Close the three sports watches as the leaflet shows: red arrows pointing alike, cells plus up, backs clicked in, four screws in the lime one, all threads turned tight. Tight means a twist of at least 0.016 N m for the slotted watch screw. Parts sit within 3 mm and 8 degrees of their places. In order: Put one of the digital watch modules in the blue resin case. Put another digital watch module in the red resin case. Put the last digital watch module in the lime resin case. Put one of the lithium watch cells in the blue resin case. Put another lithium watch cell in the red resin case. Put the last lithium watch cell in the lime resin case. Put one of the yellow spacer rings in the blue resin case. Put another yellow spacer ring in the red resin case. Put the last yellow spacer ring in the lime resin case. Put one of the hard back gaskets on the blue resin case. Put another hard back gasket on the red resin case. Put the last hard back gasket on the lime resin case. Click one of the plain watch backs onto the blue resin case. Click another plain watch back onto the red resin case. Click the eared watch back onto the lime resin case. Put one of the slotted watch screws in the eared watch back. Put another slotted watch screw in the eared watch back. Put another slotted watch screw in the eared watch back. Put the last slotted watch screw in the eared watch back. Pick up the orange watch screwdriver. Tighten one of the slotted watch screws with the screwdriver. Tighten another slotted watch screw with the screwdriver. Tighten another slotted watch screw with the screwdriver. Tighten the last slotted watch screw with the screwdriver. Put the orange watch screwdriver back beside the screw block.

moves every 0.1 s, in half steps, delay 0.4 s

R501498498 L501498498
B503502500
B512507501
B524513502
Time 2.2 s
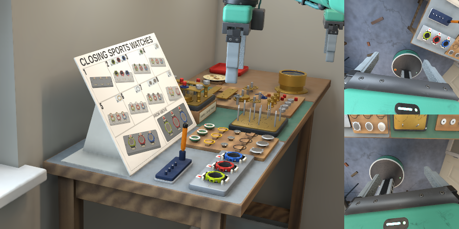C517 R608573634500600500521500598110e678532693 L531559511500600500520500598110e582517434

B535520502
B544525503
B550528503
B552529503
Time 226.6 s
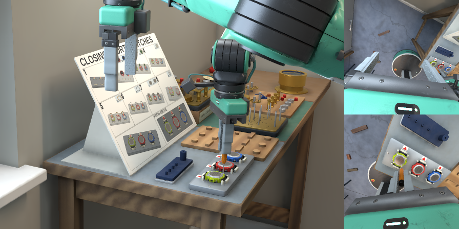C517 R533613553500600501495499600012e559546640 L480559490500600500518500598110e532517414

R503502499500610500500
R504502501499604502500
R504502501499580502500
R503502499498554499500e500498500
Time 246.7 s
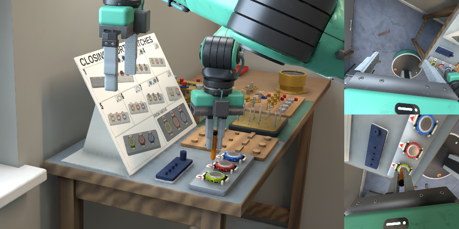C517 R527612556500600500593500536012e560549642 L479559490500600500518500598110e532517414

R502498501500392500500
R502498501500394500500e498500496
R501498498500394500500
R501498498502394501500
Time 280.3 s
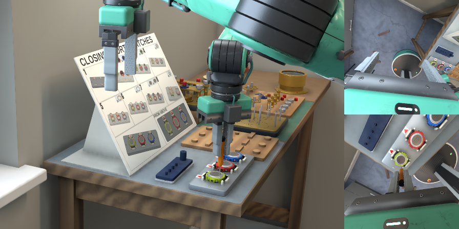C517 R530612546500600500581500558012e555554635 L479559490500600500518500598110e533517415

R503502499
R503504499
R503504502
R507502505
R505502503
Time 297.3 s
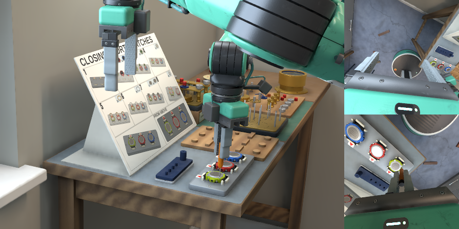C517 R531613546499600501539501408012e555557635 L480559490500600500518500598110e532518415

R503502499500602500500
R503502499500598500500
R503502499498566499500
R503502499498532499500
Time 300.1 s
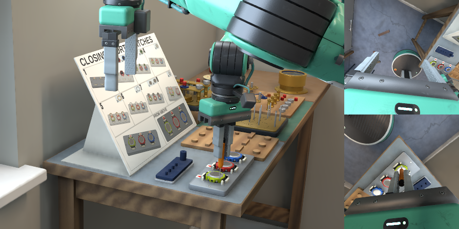C517 R531613546499600500416500446012e555559635 L480559490500600500518500598110e532518415

hold
hold
hold
R503498499500490500500
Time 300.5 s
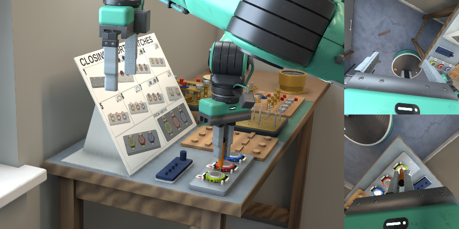C517 R531613546499600500416500446012e555558635 L479559490500600500518500598110e532518415

R503498499501482498500
R502494501
R502490501500496500500
R502482501
R504476501
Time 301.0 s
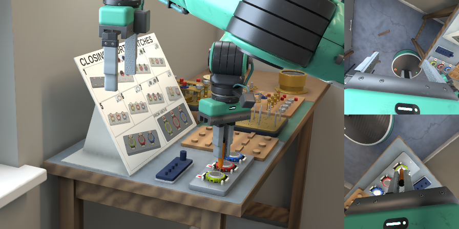C517 R531613546500600500419500441012e555558635 L479559490500600500518500598110e532518415

R503482499
hold
hold
hold
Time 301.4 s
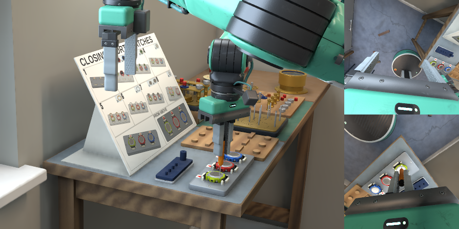C517 R531610546500600500421500439012e555556635 L479559490500600500518500598110e532518415

R499498509500486500500
R493496517500470500500
R485494529499452502500
R481494535499438502500
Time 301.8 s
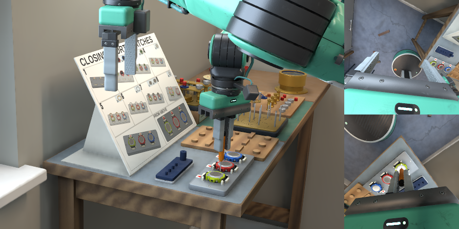C517 R531609546500600500421500438012e555556635 L479559490500600500518500598110e532518415

R480496540502430501500
R479498541502428501500
R477498540500428500500
R477496540500426500500
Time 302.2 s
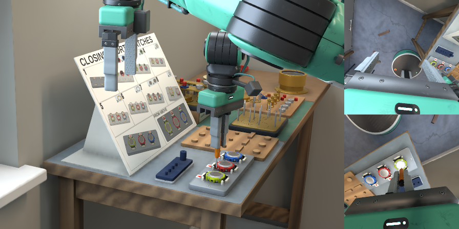C517 R527608551500600500445500416012e558556639 L479559490500600500518500598110e532518415

R477496540502426501500
R477496540502426501500
R477496540500426500500
R479496541500428500500
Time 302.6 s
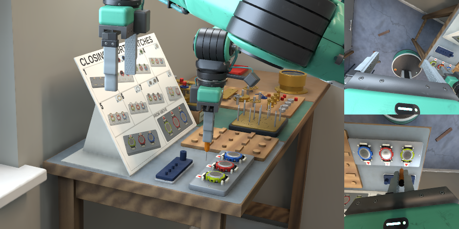C517 R522608561500600500503500400012e561556644 L479559490500600500518500598110e532518415

R480496540500426500500
R478496539500428500500
R480498537502430501500
R482498534502436501500e509492511
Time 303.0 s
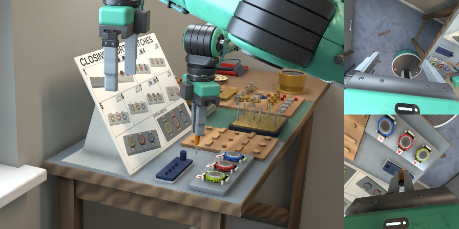C517 R516608570500600501555501416012e565556648 L479559490500600500518500598110e532518415

R486498527500452500500
R490496518500468500500
R497498508500482500500
hold
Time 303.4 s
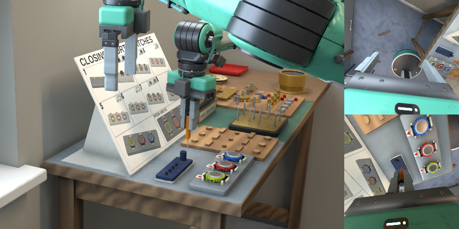C517 R512607578499600501588501452012e568555651 L479559490500600500518500598110e532518415

hold
hold
hold
hold
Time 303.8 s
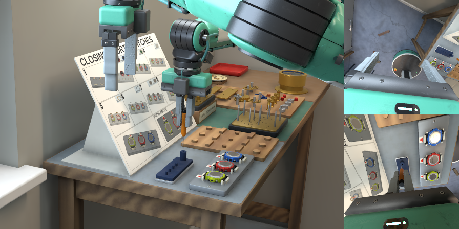C517 R511607579500600500593501462012e569555651 L479559490500600500518500598110e532518415

hold
R501498498
hold
R503498499
hold
R503504499
R506516499
R506522499
R504516501
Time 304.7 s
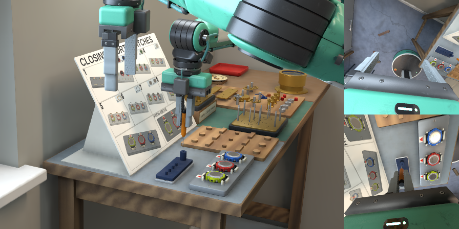C517 R511607579500600500593500462012e569555651 L479559490500600500518500598110e532518415

R503508499
hold
hold
hold
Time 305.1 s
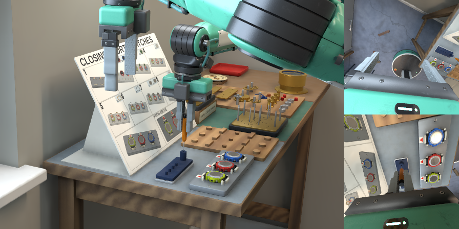C517 R511611579500600501593500462012e569557651 L479559490500600500518500598110e532518415

R503514499
R503528499
R503524499
R502510501500500500515
R502502501
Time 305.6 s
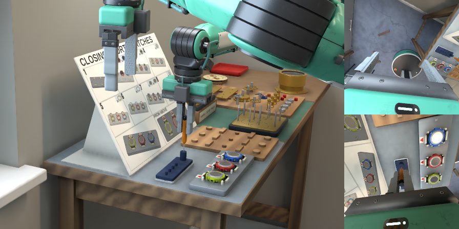C517 R511612579500600501593501462012e569558651 L480559490500600500518500598110e532518415

hold
hold
hold
hold
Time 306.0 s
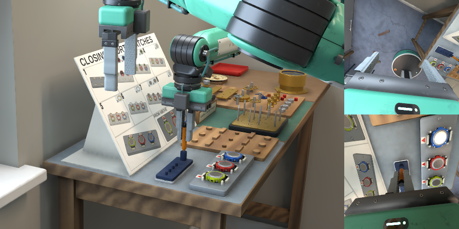C517 R511616579500600500593500462026e569560651 L479559490500600500518500598110e532518415

R501486498
R503472499
R503454499
R503440499
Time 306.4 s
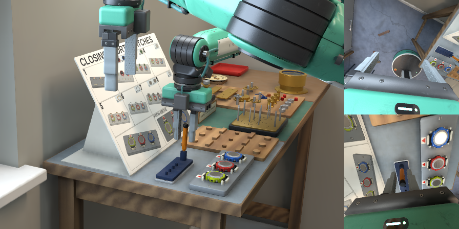C517 R511617579500600500593500462027e569560651 L479559490500600500518500598110e532518415

R501438498
R503444499
R502458501
R502470501
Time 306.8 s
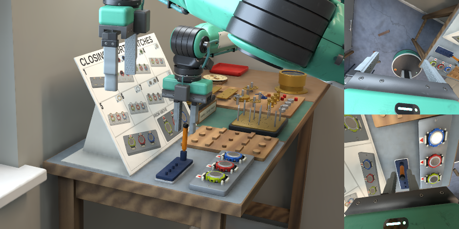C517 R511606579500600500593500462027e569556651 L480559490500600500518500598110e532518415

R501484498
hold
R503498499
hold
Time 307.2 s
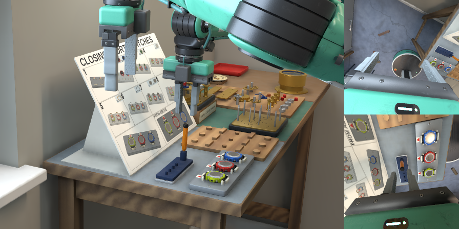C517 R511598579500600500593500462027e569552651 L479559490500600500518500598110e532518415

hold
R502498501
hold
hold
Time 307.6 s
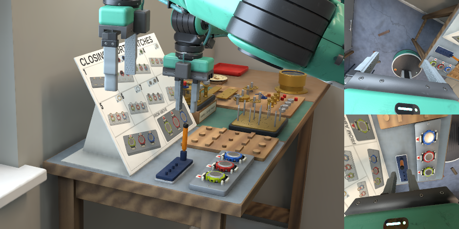C517 R511598579500600500593500462027e568551651 L479559490500600500518500598110e532518415

hold
hold
hold
hold
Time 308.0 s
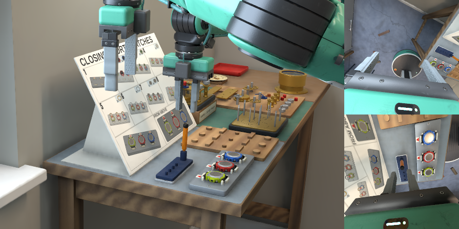C517 R511598579500600500593500462027e568551651 L479559490500600500518500598110e532518415

hold
hold
hold
hold
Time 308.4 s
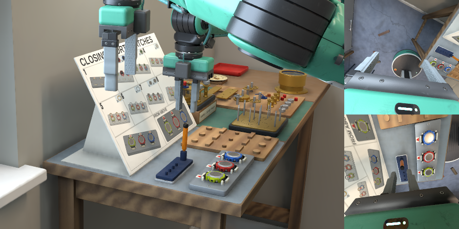C517 R511598579500600500593500462027e568551651 L479559490500600500518500598110e532518415

done
